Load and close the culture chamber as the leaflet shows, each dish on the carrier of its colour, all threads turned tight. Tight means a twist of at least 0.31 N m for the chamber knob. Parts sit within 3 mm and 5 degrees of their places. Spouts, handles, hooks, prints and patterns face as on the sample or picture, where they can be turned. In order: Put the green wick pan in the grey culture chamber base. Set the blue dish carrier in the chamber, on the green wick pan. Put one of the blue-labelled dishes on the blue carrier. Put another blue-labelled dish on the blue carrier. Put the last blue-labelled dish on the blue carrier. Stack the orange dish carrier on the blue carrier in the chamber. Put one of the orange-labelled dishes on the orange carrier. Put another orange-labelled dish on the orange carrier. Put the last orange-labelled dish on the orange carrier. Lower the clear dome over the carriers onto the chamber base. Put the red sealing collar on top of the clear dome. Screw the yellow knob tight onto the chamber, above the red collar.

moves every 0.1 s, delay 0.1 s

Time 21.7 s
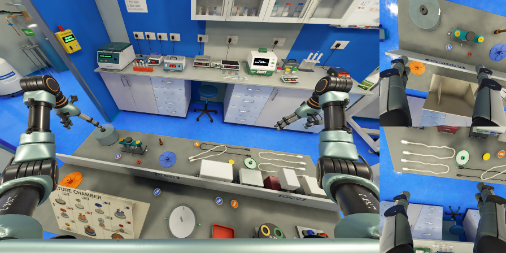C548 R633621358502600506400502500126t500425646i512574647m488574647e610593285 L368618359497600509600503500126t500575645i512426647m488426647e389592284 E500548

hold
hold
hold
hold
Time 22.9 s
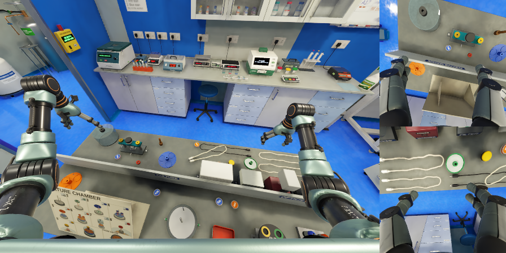C548 R618652352500600500402500520093t500442646i512553647m488553647e603607276 L368618359497600509600503500126t500575645i512426647m488426647e390592283 E500548

R477547490500509500500t500507500i500489500m500489500
R478546491500509500500t500508500i500488500m500488500
R481542491500508500500t500509500i500488500m500488500
R484537492501507500500t500509500i500488500m500488500
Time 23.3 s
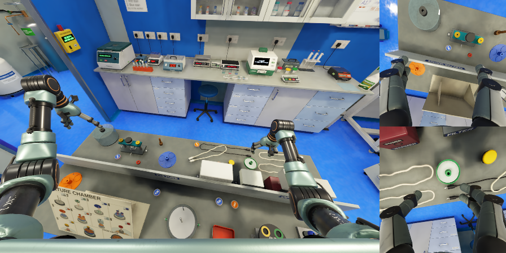C548 R609673348500600499406500533072t500451646i512539647m488539647e596615270 L368618359497600509600503500126t500575645i512426647m488426647e390592283 E500548

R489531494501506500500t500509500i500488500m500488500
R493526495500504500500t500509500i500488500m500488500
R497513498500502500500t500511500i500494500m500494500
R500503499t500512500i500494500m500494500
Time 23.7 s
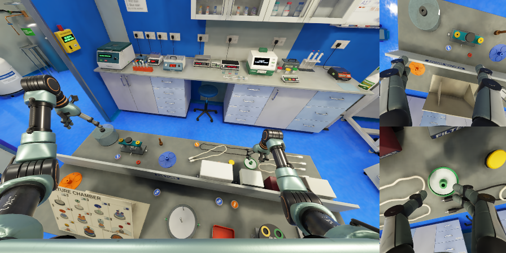C548 R604686346500600500408500540047t500461646i512526647m488526647e590619268 L368618359497600509600503500126t500575645i512426647m488426647e390592283 E500548

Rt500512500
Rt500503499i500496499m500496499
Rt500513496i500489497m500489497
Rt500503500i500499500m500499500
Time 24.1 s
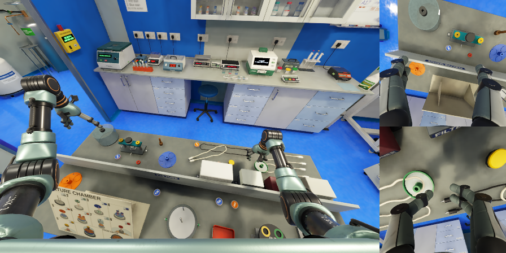C548 R604686346500600500409500541032t500472645i512521646m488521646e590620268 L368618359497600509600503500126t500575645i512426647m488426647e390592283 E500548

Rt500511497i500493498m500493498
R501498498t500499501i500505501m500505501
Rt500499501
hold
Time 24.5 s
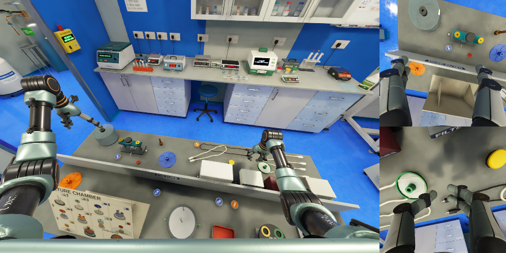C548 R604686346500600500409500540021t500480644i512517645m488517645e590620268 L368618359497600509600503500126t500575645i512426647m488426647e390592283 E500548

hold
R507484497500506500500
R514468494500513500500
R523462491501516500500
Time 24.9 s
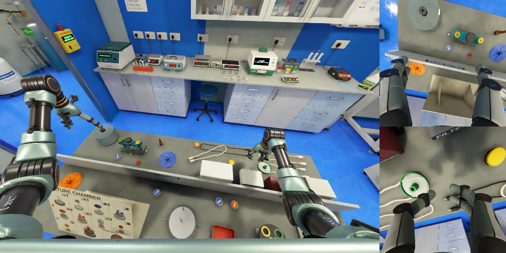C548 R606681345500600500411500546027t500477645i512521646m488521646e591619267 L368619359497600509600503500126t500575645i512426647m488426647e390592283 E500548

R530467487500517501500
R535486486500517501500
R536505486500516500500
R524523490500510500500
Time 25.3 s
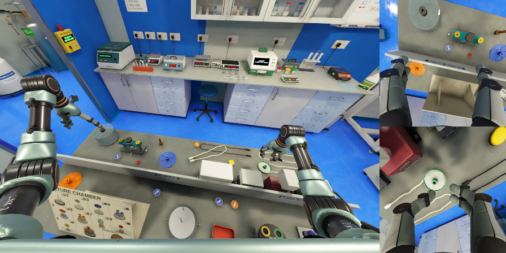C548 R619672341500600500426500567027t500477645i512521646m488521646e603615263 L368618359497600509600503500126t500575645i512426647m488426647e390592283 E500548

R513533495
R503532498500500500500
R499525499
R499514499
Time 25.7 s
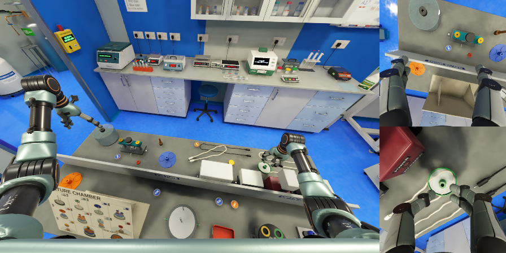C548 R624685339500600500430500571027t500477645i512521646m488521646e603615262 L368618359497600509600503500126t500575645i512426647m488426647e390592283 E500548

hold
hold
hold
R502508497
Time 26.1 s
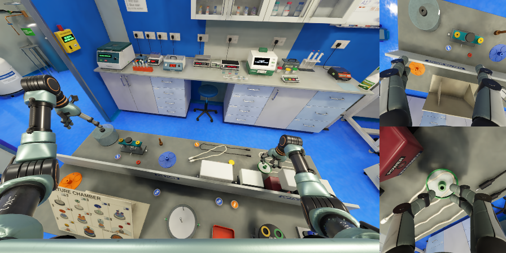C548 R624687339500600500430500571027t500477645i512521646m488521646e602615263 L368618359497600509600503500126t500575645i512426647m488426647e390592283 E500548

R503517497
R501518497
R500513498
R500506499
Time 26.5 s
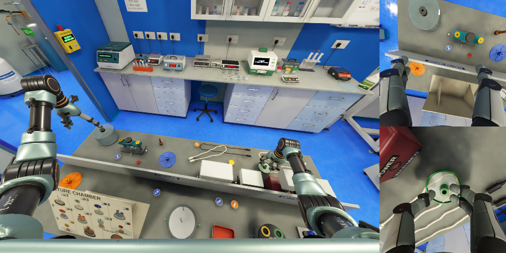C548 R625694338500600500430500571027t500477645i512521646m488521646e600616264 L368618359497600509600503500126t500575645i512426647m488426647e390592283 E500548

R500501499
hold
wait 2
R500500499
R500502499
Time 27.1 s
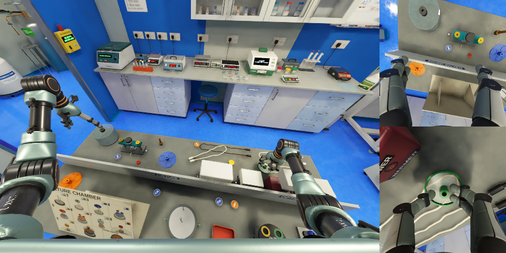C548 R625695338500600500430500571027t500477645i512521646m488521646e600616265 L368618359497600509600503500126t500575645i512426647m488426647e390592283 E500548

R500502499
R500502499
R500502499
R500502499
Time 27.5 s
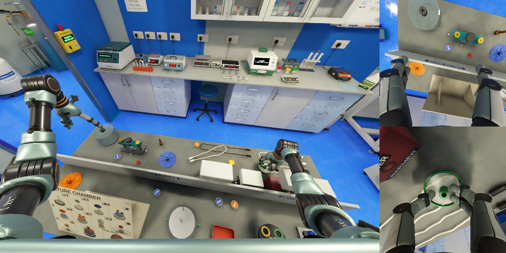C548 R625696338500600500430500571027t500477645i512521646m488521646e599616265 L368618359497600509600503500126t500575645i512426647m488426647e390592283 E500548

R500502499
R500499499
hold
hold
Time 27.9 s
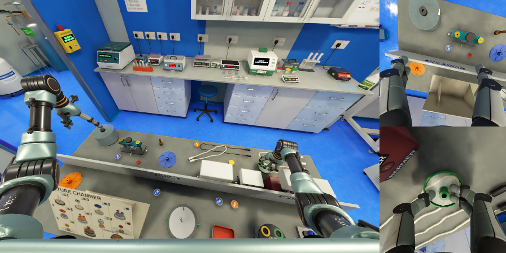C548 R625697338500600500430500571027t500477645i512521646m488521646e599616266 L368618359497600509600503500126t500575645i512426647m488426647e390592284 E500548

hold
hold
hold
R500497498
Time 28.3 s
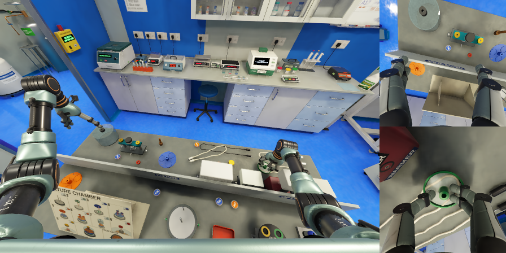C548 R625697338500600500430500571027t500477645i512521646m488521646e599616266 L368618359497600509600503500126t500575645i512426647m488426647e390592283 E500548

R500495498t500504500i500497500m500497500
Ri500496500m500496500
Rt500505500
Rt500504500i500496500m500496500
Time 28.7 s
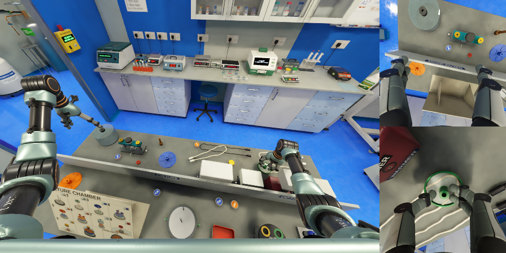C548 R625696338500600500430500571023t500480645i512519646m488519646e599616265 L368618359497600509600503500126t500575645i512426647m488426647e390592283 E500548

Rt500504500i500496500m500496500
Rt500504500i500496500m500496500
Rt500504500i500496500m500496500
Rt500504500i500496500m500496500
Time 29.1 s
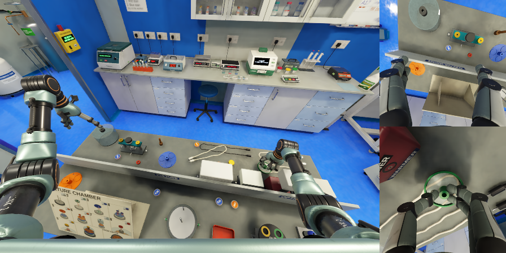C548 R625696338500600500430500571013t500485645i512515646m488515646e599616265 L368618359497600509600503500126t500575645i512426647m488426647e390592283 E500548

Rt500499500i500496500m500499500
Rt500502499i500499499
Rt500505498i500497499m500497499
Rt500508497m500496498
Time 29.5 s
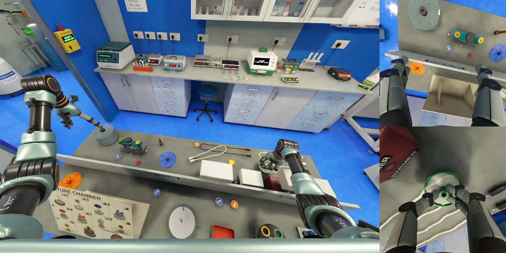C548 R625696338500600500430500571011t500485646i512513647m488514647e599616265 L368618359497600509600503500126t500575645i512426647m488426647e390592283 E500548

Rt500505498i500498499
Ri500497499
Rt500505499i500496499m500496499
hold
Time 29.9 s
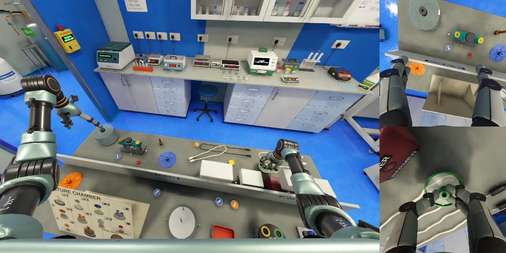C548 R625696338500600500430500571009t500487645i512513646m488513646e599616265 L368618359497600509600503500126t500575645i512426647m488426647e390592283 E500548

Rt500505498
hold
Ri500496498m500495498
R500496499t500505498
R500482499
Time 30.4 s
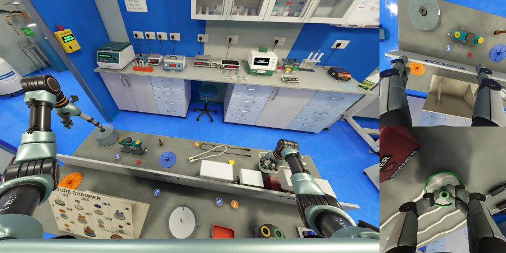C548 R625696338500600500430500571009t500487645i512512646m488513646e599616265 L368618359497600509600503500126t500575645i512426647m488426647e390592283 E500548

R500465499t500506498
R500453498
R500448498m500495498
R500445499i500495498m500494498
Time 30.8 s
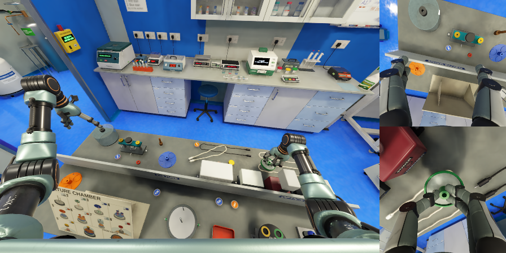C548 R625680338500600500430500571008t500487645i512512646m488513646e604615261 L368618359497600509600503500126t500575645i512426647m488426647e390592283 E500548

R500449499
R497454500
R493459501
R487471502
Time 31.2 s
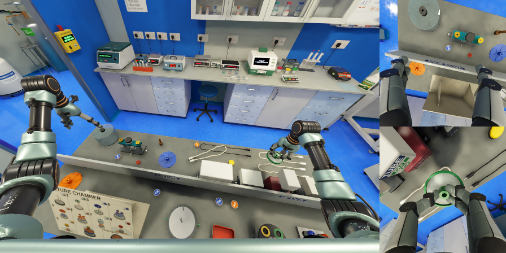C548 R624659338500600501430500571008t500487645i512512646m488513646e611610259 L368618359497600509600503500126t500575645i512426647m488426647e390592283 E500548

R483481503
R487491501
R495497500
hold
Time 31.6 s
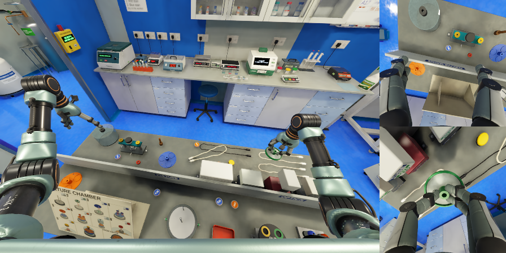C548 R618652339500600500430500571008t500487645i512512646m488513646e611609261 L368618359497600509600503500126t500575645i512426647m488426647e390592283 E500548

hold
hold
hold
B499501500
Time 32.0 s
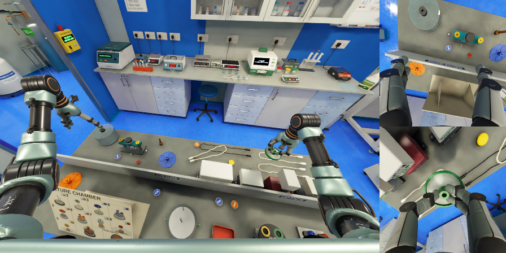C548 R618652339500600500430500571008t500487645i512512646m488513646e610609261 L368618359497600509600503500126t500575645i512426647m488426647e390592283 E500548

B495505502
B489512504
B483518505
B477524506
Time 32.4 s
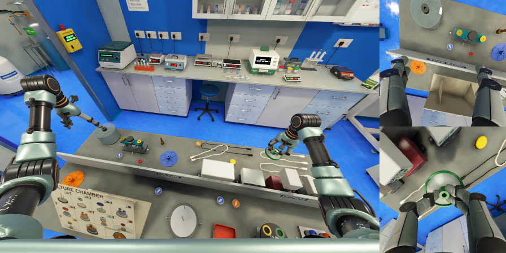C548 R618653339499600500430500571008t500487645i512512646m488513646e610609260 L367618358497600509600503500126t500575645i512426647m488426647e389592283 E500548

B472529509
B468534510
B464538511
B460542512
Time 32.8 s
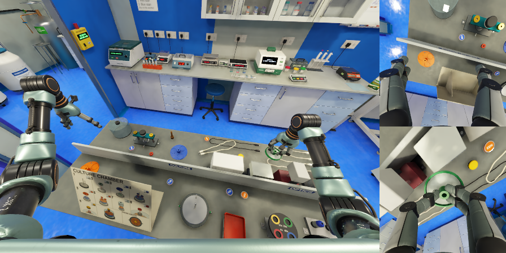C548 R618652339500600500430500571008t500487645i512512646m488513646e613609262 L367618359497600509600503500126t500575645i512426647m488426647e392592285 E500548

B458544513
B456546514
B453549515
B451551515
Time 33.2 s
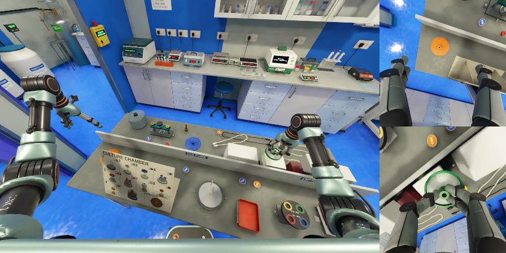C548 R618652339500600500430500571008t500487645i512512646m488513646e613609263 L368618359497600509600503500126t500575645i512426647m488426647e392592286 E500548

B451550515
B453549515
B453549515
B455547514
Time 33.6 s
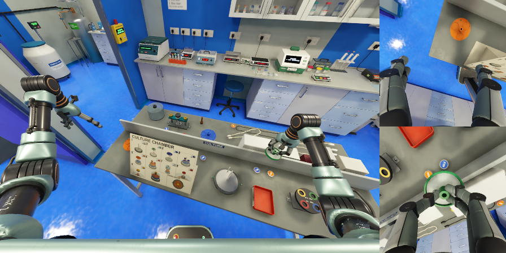C548 R619652340500600500430500571008t500487645i512512646m488513646e614609264 L368618359497600509600503500126t500575645i512426647m488426647e393592287 E500548

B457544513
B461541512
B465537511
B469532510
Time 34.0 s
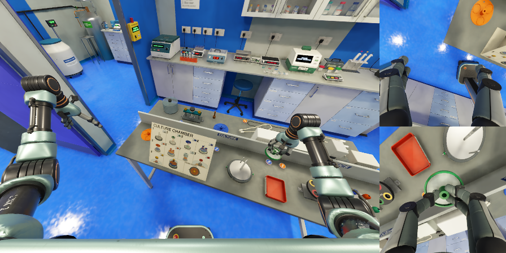C548 R619652340500600500430500571008t500487645i512512646m488513646e613609264 L368619359497600509600503500126t500575645i512426647m488426647e393592286 E500548

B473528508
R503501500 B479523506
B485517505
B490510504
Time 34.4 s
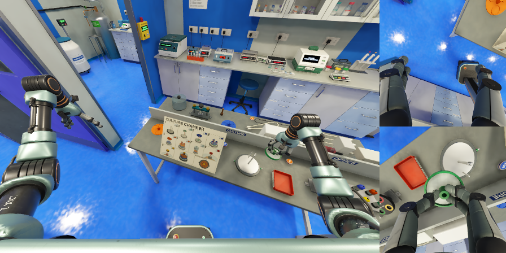C548 R619652340500600500430500571008t500487645i512512646m488513646e612609263 L368619360497600509600503500126t500575645i512426647m488426647e392592286 E500548

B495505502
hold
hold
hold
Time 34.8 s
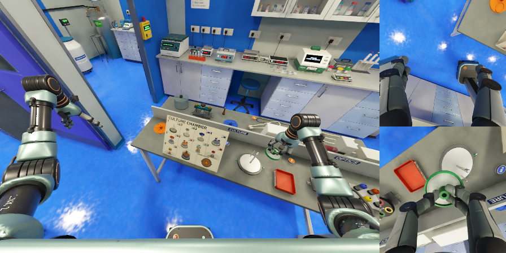C548 R619652340500600500430500571008t500487645i512512646m488513646e610609262 L368619359497600509600503500126t500575645i512426647m488426647e390592284 E500548

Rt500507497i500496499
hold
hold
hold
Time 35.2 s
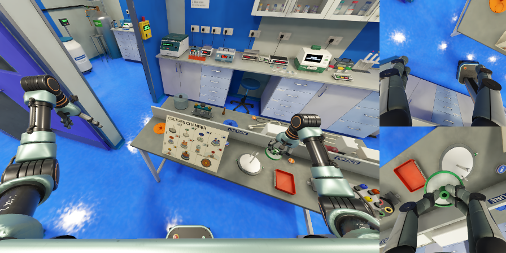C548 R618652339500600500430500571008t500487645i512513646m488513646e610609261 L368618359497600509600503500126t500575645i512426647m488426647e390592283 E500548

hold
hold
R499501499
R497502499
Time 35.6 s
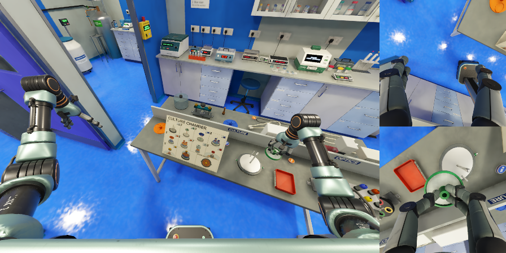C548 R618652339500600500430500571008t500487645i512513646m488513646e610609261 L368618359497600509600503500126t500575645i512426647m488426647e390592283 E500548

hold
R499500498
hold
hold
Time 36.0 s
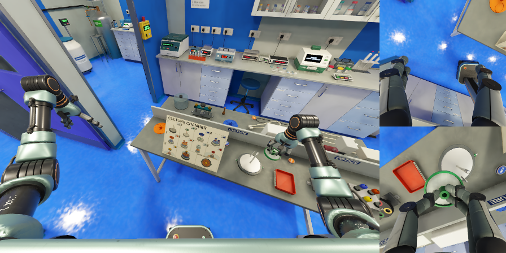C548 R618653339500600500430500571008t500487645i512513646m488513646e610610261 L368618359497600509600503500126t500575645i512426647m488426647e390592283 E500548

R485499504
R469499508
R464500510
R469502508
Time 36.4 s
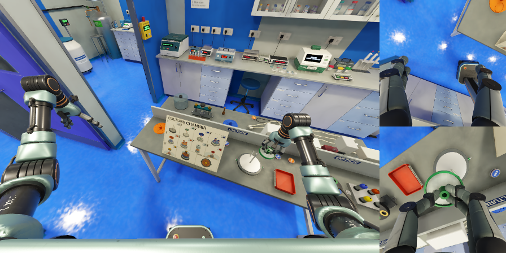C548 R609653342500600500430500571008t500487645i512513646m488513646e605613264 L368618359497600509600503500126t500575645i512426647m488426647e389592283 E500548

R480507505
R490510502
R498507499
hold
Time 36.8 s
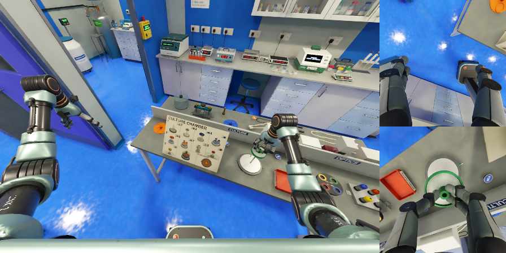C548 R602657344500600500430500571008t500487645i512513646m488513646e597617267 L368619359497600509600503500126t500575645i512426647m488426647e390592283 E500548

hold
hold
R500500499
R500502499
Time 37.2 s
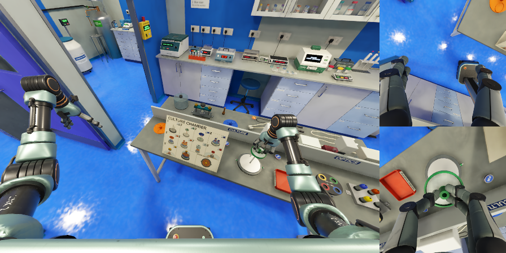C548 R602657344500600500430500571008t500487645i512513646m488513646e596617267 L368618359497600509600503500126t500575645i512426647m488426647e390592283 E500548

R500503499
R501504499
R501505498
R500505498
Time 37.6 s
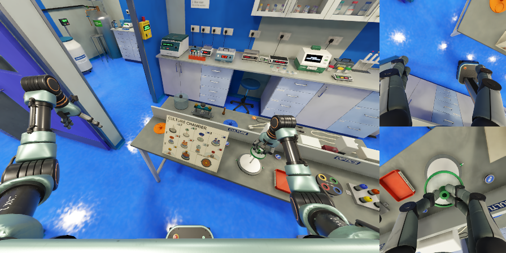C548 R602659344500600500430500571008t500487645i512513646m488513646e596617266 L368618359497600509600503500126t500575645i512426647m488426647e390592283 E500548

R500504499
L500499498
hold
hold
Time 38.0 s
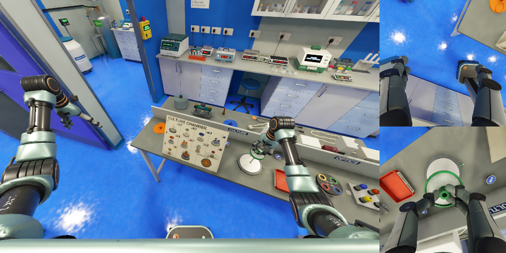C548 R602661344500600500430500571008t500487645i512513646m488513646e596618266 L368618359497600509600503500126t500575645i512426647m488426647e390592283 E500548

R501507498
R500514499
R500518499
R500519499
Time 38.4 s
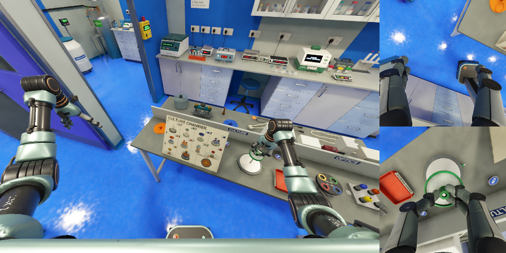C548 R602665344500600500430500571008t500487645i512512646m488513646e595618266 L368618359497600509600503500126t500575645i512426647m488426647e390592283 E500548

R500520499
R500519499
R500517499
R500515499
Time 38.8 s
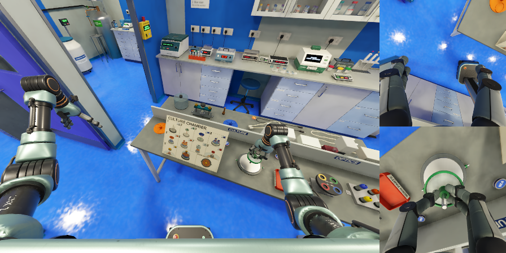C548 R602674344500600500430500571008t500487645i512512646m488513646e593620265 L368618359497600509600503500126t500575645i512426647m488426647e390592283 E500548

R499514498503501497500
R499512498507500494500
R499511498508500492500
R499510498508500492500
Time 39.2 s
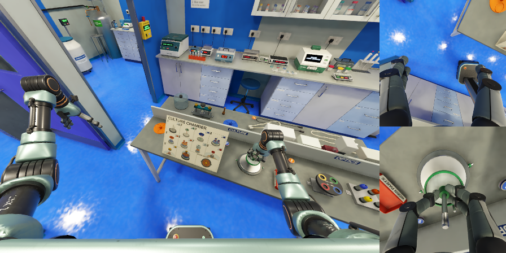C548 R602680344506600506430500571008t500487645i512512646m488513646e590622262 L368618359497600509600503500126t500575645i512426647m488426647e390592283 E500548

R499510498508500493500
R499510498507500493500
R499509498507500492500
R499509498507500493500
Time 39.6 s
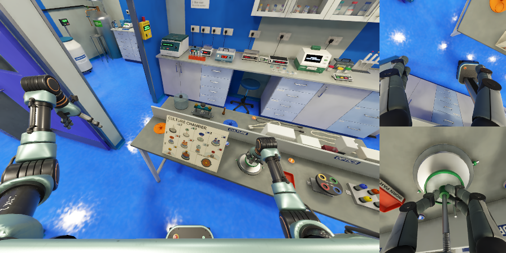C548 R601685344517597517430500571008t500487645i512512646m488513646e587626255 L368618359497600509600503500126t500575645i512426647m488426647e390592283 E500548

R499509499505500496500
R500508499
R500508499
R500507499
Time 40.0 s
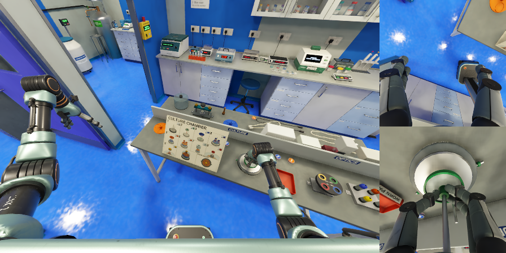C548 R601688344522595522430500571008t500487645i512512646m488513646e584628252 L368618359497600509600503500126t500575645i512426647m488426647e390592284 E500548

R500505499
R500503499
hold
hold
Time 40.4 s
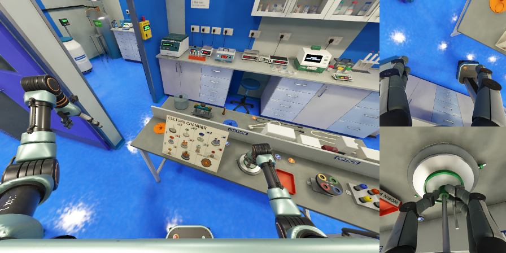C548 R601691344522595522430500571008t500487645i512512646m488513646e583628252 L368618359497600509600503500126t500575645i512426647m488426647e390592283 E500548

hold
Rt500505498i500497499m500496498
Rt500502500i500499500m500499500
Rt500499500i500501500m500501500
R501500499t500498500i500502500m500502500
Rt500497500i500504500m500503500
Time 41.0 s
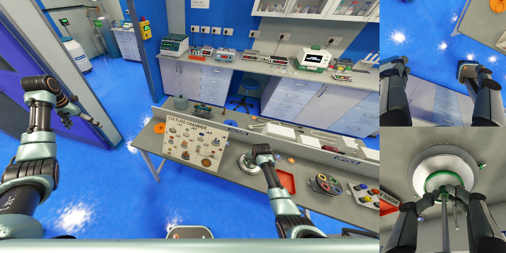C548 R601691344522595522430500571011t500486646i512512646m488514647e583628252 L368618359497600509600503500126t500575645i512426647m488426647e390592283 E500548

Rt500496499i500505500m500504499
Rt500493500i500509501m500507500
Rm500505500
hold
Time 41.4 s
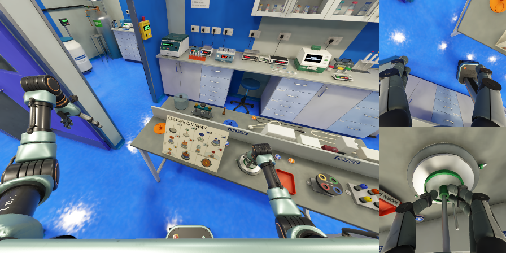C548 R601691344522595522430500571021t500480645i512518646m488519646e583628252 L368618359497600509600503500126t500575645i512426647m488426647e390592283 E500548

Ri500504500
Ri500504500
hold
Ri500502501
hold
R500496499
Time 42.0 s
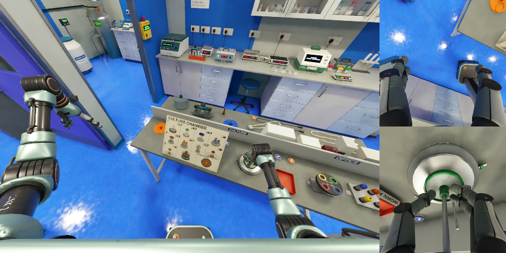C548 R601691344522595522430500571027t500478645i512523646m488521647e583628252 L368618359497600509600503500126t500575645i512426647m488426647e390592283 E500548

R501481500497500503500i500501501
R501464500494500506500i500499500
R502452500493500507500i500498500
R502449500492500507500t500496500i500501499m500504500
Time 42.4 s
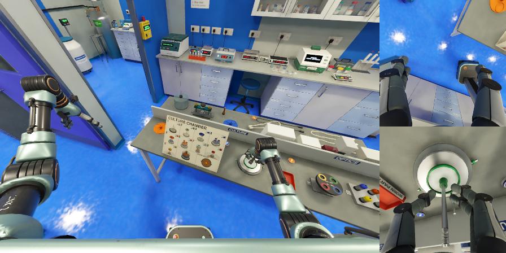C548 R601680344517597517430500571027t500478645i512523647m488521647e586626254 L368618359497600509600503500126t500575645i512426647m488426647e390592283 E500548

R502450500492500508500
R501456500492500508500
R501463500492500508500
R501471500493500507500
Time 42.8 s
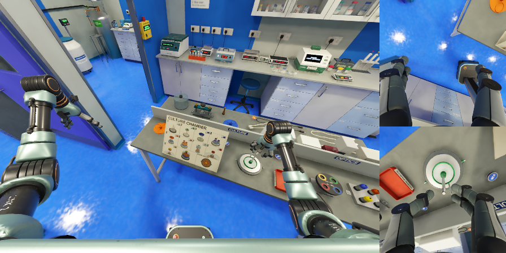C548 R601660344506600506430500571033t500474645i512524646m488524647e594620262 L368618359497600509600503500126t500575645i512426647m488426647e390592283 E500548

R501484499496500505500
R501493499
hold
hold
